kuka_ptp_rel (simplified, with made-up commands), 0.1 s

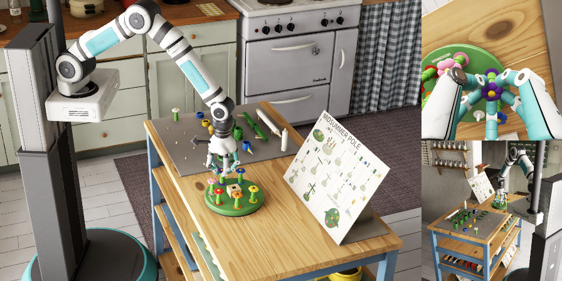R joints 15 47 94 0 38 -53, 607 -151 882, 0 0 -100, 79 61 0, 27, tips 0 -21 144, 20 -7 144, 12 18 144, -13 18 144, -21 -7 144. Torso joints 752. Base. Camera 740 -1981 2073, -8 86 -50, 100 9 -1

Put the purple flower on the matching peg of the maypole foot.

PTP_REL {A1 0.00, A2 0.05, A3 0.01, A4 0.00, A5 -0.06, A6 0.00}
GRIP(12.4)
